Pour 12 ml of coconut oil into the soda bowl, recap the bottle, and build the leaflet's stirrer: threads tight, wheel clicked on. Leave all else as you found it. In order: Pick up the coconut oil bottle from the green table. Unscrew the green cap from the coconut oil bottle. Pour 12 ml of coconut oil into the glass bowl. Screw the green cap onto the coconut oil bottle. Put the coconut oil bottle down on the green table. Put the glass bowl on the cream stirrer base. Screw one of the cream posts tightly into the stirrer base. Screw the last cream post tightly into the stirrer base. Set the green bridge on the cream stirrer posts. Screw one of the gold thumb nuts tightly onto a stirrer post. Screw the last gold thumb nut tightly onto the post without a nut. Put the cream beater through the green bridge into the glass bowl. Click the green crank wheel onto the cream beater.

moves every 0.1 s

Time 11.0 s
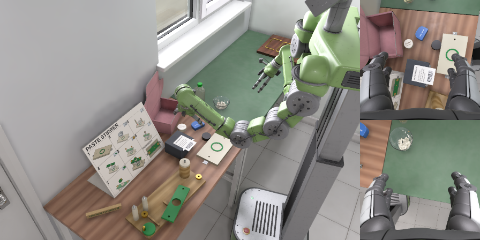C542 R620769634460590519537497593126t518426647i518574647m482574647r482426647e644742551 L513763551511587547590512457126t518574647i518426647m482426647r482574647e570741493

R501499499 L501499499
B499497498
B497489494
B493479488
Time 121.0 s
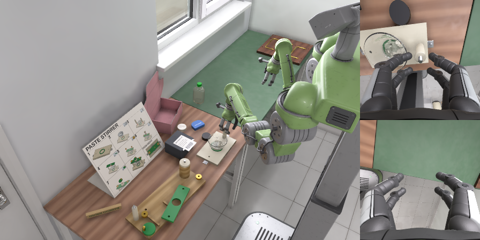C542 R626752620493594533528470591066t519459647i518541647m482541647r482459646e643739538 L568794559501600500558500581033t519525647i518476647m482476646r482524646e582730483

L503499507500437500500
L501499508500437500500
L499499508500437500500
L497499508500437500500
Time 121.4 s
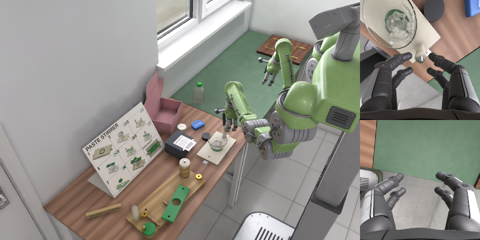C542 R626752620493594533528470591066t519459647i518541647m482541647r482459646e643739538 L569794563500600500473500596033t519525647i518476647m482476646r482524646e582730487

L495499507500437500500
L494499505500437500500
L492499503500437500500
L491499502500437500500
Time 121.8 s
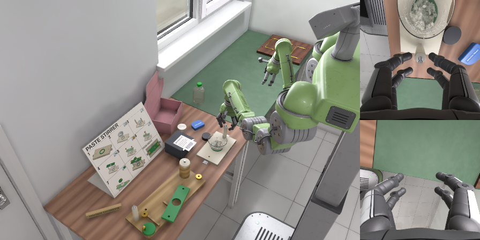C542 R626752620493594533528470591066t519459647i518541647m482541647r482459646e643739538 L566794566500600500408500540033t519525647i518476647m482476646r482524646e581729490

L491499500500437500500
L492499498500437500500
L492500495500437500500
L492499493500437500500
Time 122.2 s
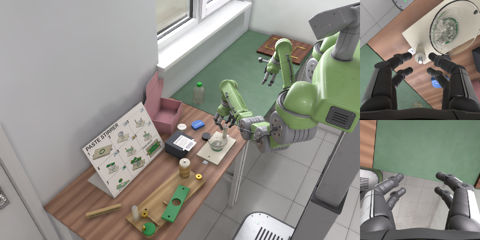C542 R626752620493594533528470591066t519459647i518541647m482541647r482459646e643739538 L562794566500600500412500453033t519525647i518476647m482476646r482524646e579730491

L493499492500437500500
L495499491500437500500
L497500490500437500500
L499500489500437500500
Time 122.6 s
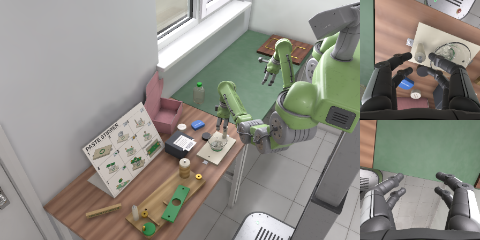C542 R626752620493594533528470591066t519459647i518541647m482541647r482459646e643739538 L560794563501600500481500402033t519525647i518476647m482476646r482524646e578733488

L501500489500438500500t500495500i500505500m500504500r500496500
L503499490500439500500
L504499492500453500500t500495500i500505500r500496500
L502499495500476500500t500495500i500505500m500504500r500496500
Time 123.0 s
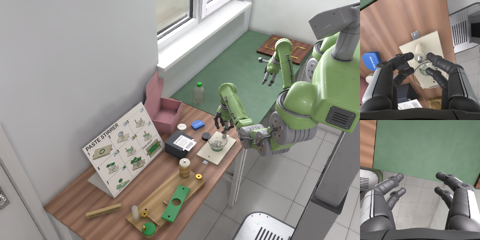C542 R626752620493594533528470591066t519459647i518541647m482541647r482459646e643739538 L561794560500600500553500415025t519521647i518479647m482479646r482521646e579737484

Lt500499500i500501500m500501500r500499500
Lt500492497i500512496m500511497r500489497
L499499500500512500500t500483492i500526488m500524489r500476489
L498499503500534500500t500477489i500533483m500531484r500469484
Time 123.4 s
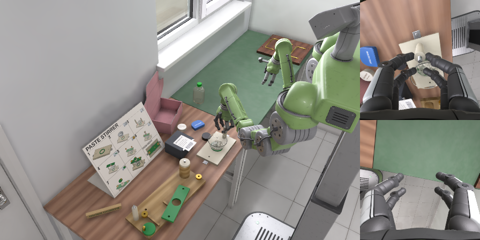C542 R626752620493594533528470591066t519459647i518541647m482541647r482459646e643739538 L561794559500600500562500422020t519517646i518482646m482485645r482515645e579737484

L498499506500552500500t499480491i500530485m500520489r500480489
L499499508500560500500t499482492i500528487m500513494r500487494
L501498508501562500500t500484493i500525489m500509496r500490496
L503498508501563500500t500486495i500522491m500507498r500492498
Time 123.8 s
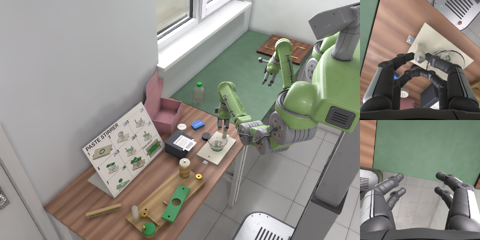C542 R626752620493594533528470591066t519459647i518541647m482541647r482459646e643739538 L560794563500600500484500401018t518516646i518482646m482495641r482506641e578733488

L505499507501563500500t500487495i500520492m500506498r500494498
L507499506500563500500t500488496i500519493m500505498r500495498
L508499504500563500500t500489496i500516494m500503499r500498499
L509499503501563500500t500491497i500514495m500501500r500501500
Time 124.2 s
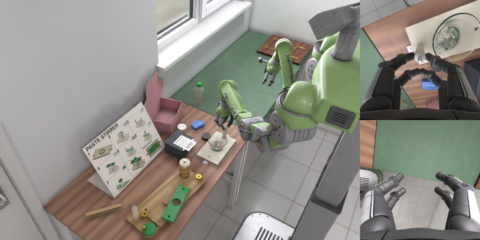C542 R626752620493594533528470591066t519459647i518541647m482541647r482459646e643739538 L562794566500600500419500441018t518517646i518482646m482494642r482506642e579730491

L510499500501563500500t500493498i500511497m500498501r500502501
L510499498501563500500t500494498i500510497m500497501r500503501
L510499496500563500500i500509497m500496501r500503501
L509499494500563500500t500495498i499507497m500496501r500504501
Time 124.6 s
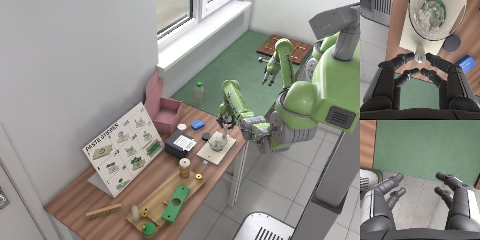C542 R626752620493594533528470591066t519459647i518541647m482541647r482459646e643739538 L565794566501600500403501526019t518517647i518482647m482492643r482509643e581730490

L508500492500563500500i499507498m500496502
L507500491501563500500t500494498i499508497m500499500r500501500
L505499489501563500500t500491497i499512496m500503499r500496499
L502499489500563500500t500490496i499514495m500506497r500494498
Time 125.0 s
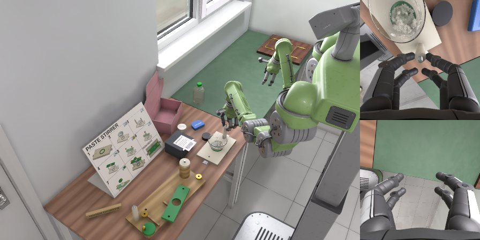C542 R626752620493594533528470591066t519459647i518541647m482541647r482459646e643739538 L569794563501600500470500595019t518518647i518483646m482489644r482511644e582731487

L500500489500563501500t500489496i499514495m500506498r500494498
L498499489500563500500i499513496r500497499
Re500501501 L496499490500563500500t500491497i499512496m500501500r500499500e499494493
L494499491500563500500i499511496m500499500r500501500
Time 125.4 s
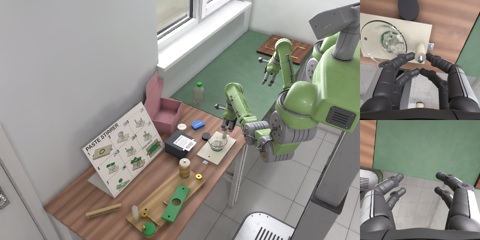C542 R626752620493594533528470591066t519459647i518541647m482541647r482459646e643739538 L568794560501600500556500583019t518518646i518483646m482493643r482507643e582730484

L493500492501563500500t500492498i499510497m500498501r500502501
L492500494501563500500t500493498i499509497m500497501r500503501
L491499496500562500500i499508497
L491500498500560501500t500494498i499507497m500497501r500503501
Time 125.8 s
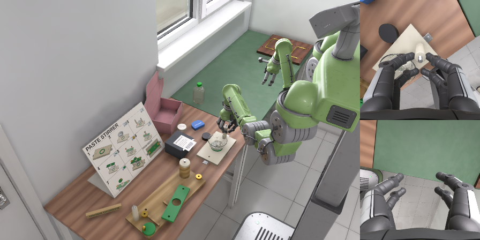C542 R626752620493594533528470591066t519459647i518541647m482541647r482459646e643739538 L565794558501600500598499520019t518518647i518482647m482491643r482509644e581728482

L493500499500546500500t500495498i499506498m500497501r500503501
L497499499500524500500i499506498m500497501r500503501
Li499507498m500499500r500501500
Lt500493498i499510497m500502500r500498500
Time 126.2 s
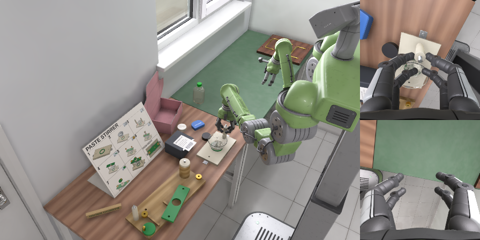C542 R626752620493594533528470591066t519459647i518541647m482541647r482459646e643739538 L563794558501600500594499467020t519518647i518482646m482488644r482512645e580726483

Lt500491497i499512496m500505498r500495498
Lt500496498i499506498m500502499r500498499
Lt500501500i500499500m500498500r500502500
Lm500496501r500504501
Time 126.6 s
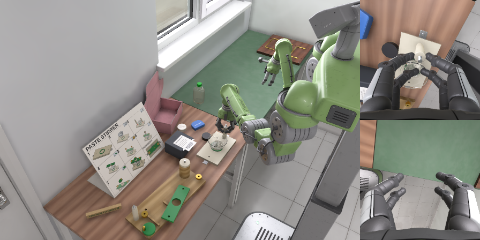C542 R626752620493594533528470591066t519459647i518541647m482541647r482459646e643739538 L563794558500600500595500468020t519518646i518482646m482491643r482509643e580727483

Lt500502500i500498500m500495501r500505501
Lt500502500i500498500m500496501r500504501
Lt500503500i500497500m500496501r500504501
Lt500505500i500495500m500492501r500508501
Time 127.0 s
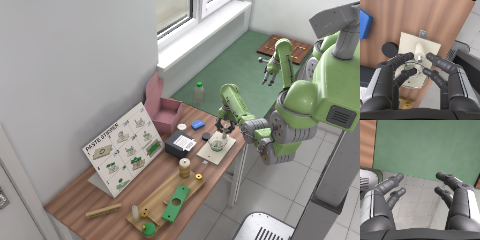C542 R626752620493594533528470591066t519459647i518541647m482541647r482459646e643739538 L563794558500600500595500468026t519521647i518479647m482486644r482515645e580727483

Li500497500m500491502r500508502
Li500498500r500508502
Lm500495501r500505501
hold
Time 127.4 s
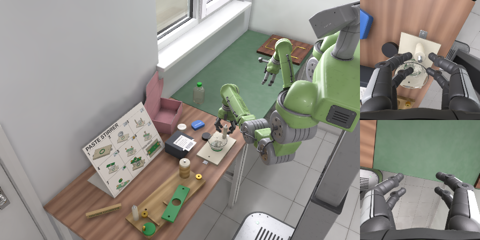C542 R626752620493594533528470591066t519459647i518541647m482541647r482459646e643739538 L563794558500600500595500468033t519525647i518476647m482477646r482523647e580727483

hold
L501499498500493500500
L503500498500481500500
L506500498500465500500
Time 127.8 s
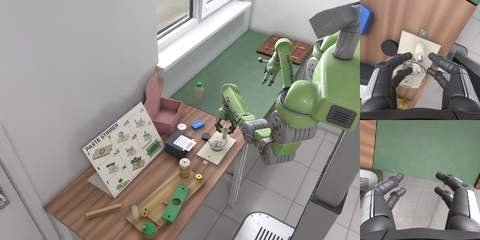C542 R626752620493594533528470591066t519459647i518541647m482541647r482459646e643739538 L563794558500600500598499479033t519525647i518476647m482476646r482524646e581727482

L508499499500450500500
L509499501500441500500
L509499503500438500500
L508499504500437500500
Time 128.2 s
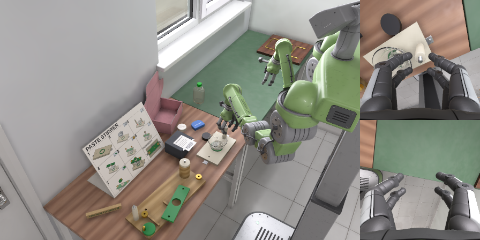C542 R626752620493594533528470591066t519459647i518541647m482541647r482459646e643739538 L567795558501600500585500553033t519525647i518476647m482476646r482524646e582729483

L507499506500437500500
L505499507500437500500
L502499508500437500500
L500499508500437500500
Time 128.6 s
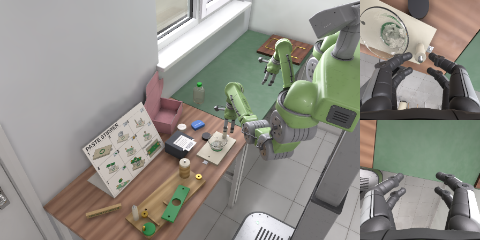C542 R626752620493594533528470591066t519459647i518541647m482541647r482459646e643739538 L569794562500600500512500599033t519525647i518476647m482476646r482524646e583730486

L499499508500437500500
L497499507500437500500
L495499506500437500500
L494499504500443500500t500495500i500505500m500504500r500495500
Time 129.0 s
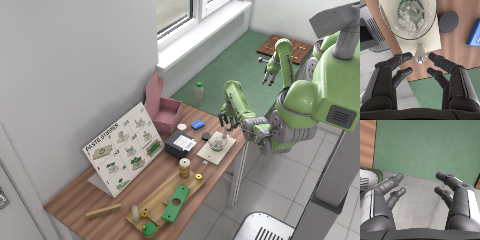C542 R626752620493594533528470591066t519459647i518541647m482541647r482459646e643739538 L568794565501600500430500571033t519525647i518476647m482476646r482524646e582729489

L494499502500454500500
L496499501500470500500t500495500i500505500m500504500
Lt500495500i500505500m500504500r500495500
L500499499501497500500m500504500
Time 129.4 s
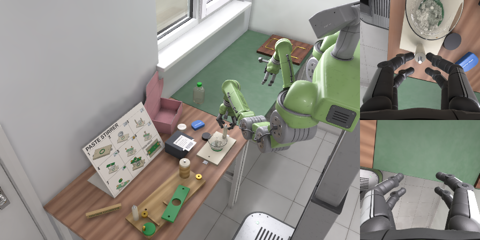C542 R626752620493594533528470591066t519459647i518541647m482541647r482459646e643739538 L566794566501600500405501533022t519519647i518481647m482480646r482519646e581729491

Lt500493498i500511496m500510497r500490497
L502499497500513500500t500482491i500528486m500525488r500475487
L506499496500536500500t500470483i500542473m500538476r500462475
L507499494500554500500t500467480i500545468m500535475r500464474
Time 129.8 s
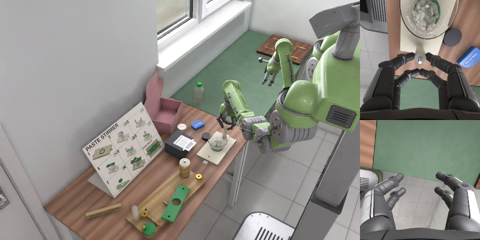C542 R626752620493594533528470591066t519459647i518541647m482541647r482459646e643739538 L567795566501600500415501552017t519516646i518483646m482494641r482505640e581729490

L507499492500561500500t499466480i500547468m500532478r500468478
L506498490501563501500i500547467
L504498489501563500500m500532478
L502498489500562500500t500466480i500546468
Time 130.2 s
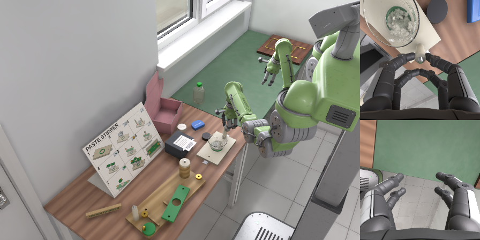C542 R626752620493594533528470591066t519459647i518541647m482541647r482459646e643739538 L568795563500600500475500597016t518516646i518484646m482495641r482504641e582731486

L500498489500561500500
L499498490500555500500t500467481i500545470m500531479r500470479
L498498492500542500500
L498498493500533500500t500468482i500544471m500530480r500471480
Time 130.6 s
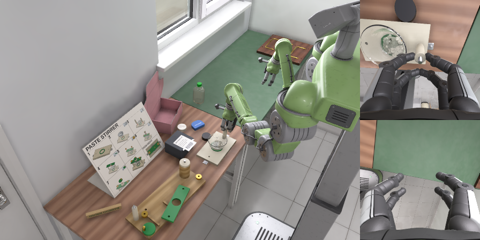C542 R626752621493594533528470591066t519459647i518541647m482541647r482459646e643739538 L568795560501600500558500582017t519516646i518484646m482495641r482504641e582730484

L498498494501530500500
L498498495501523500500t500469482i500543472m500529480
L499498496500512500500t499469483m500528481r500472481
hold
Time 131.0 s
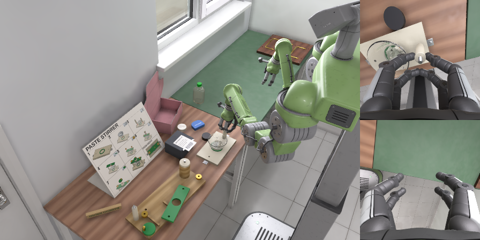C542 R626752620493594533528470591066t519459647i518541647m482541647r482459646e643739538 L567795559501600500581499559017t519516646i518484646m482495641r482504641e582730482

hold
L499498496501513500500i500542473
L498498495501524500500t500470483
L498498496500519500500i500542474r500473482
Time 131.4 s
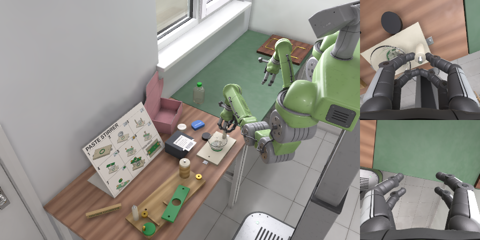C542 R626752621493594533528470591066t519459647i518541647m482541647r482459646e643739538 L566795558501600500590499544017t519516646i518483646m482495641r482504641e582730482

L500498497500508500500m500527482
hold
hold
L499498497500512500500
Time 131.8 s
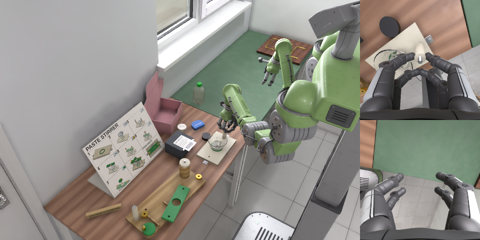C542 R626752620493594533528470591066t519459647i518541647m482541647r482459646e643739538 L566795558501600500593499537017t519516646i518483646m482495641r482504641e582730482

L497498496500524500500
L497498496501520500500
L499498497
hold
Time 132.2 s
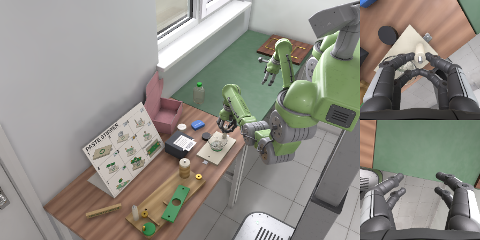C542 R626752621493594533528470591066t519459647i518541647m482541647r482459646e643739538 L565795558501600500599499515017t519516646i518483646m482495641r482504641e581729482

hold
L498498497500513500500
L496498497500525500500
L497498497500520500500
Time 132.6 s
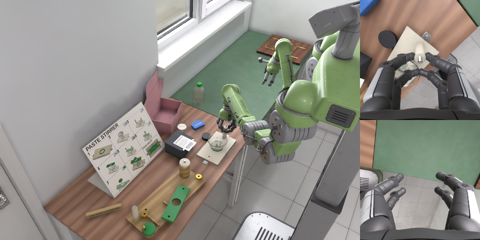C542 R626752621493594533528470591066t519459647i518541647m482541647r482459646e643739538 L564795558501600500600499497017t519516646i518483646m482495641r482504641e581729482

hold
hold
L500498497501500500500
hold
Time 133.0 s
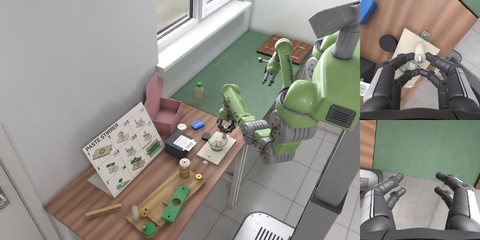C542 R626752621493594533528470591066t519459647i518541647m482541647r482459646e643739538 L564795558501600500600499490017t519516646i518483646m482495641r482504641e581728482

hold
Lt499477488i501534482m500521487r500479487
Lt500492497i500513496m500508497r500492497
Lt500501500i500500501m500500501r500500501
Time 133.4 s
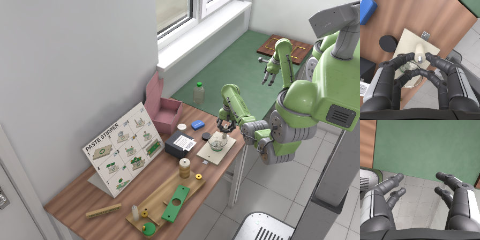C542 R626752621493594533528470591066t519459647i518541647m482541647r482459646e643739538 L564795558500600500599500490017t519516646i518483646m482495642r482504641e581728482

Lt500501500i500499500m500499500r500501500
Lt500501499i500499499m500499499r500501499
Lt500502500i500499499m500499499r500502499
Lt500505500i500495500m500492501r500508501
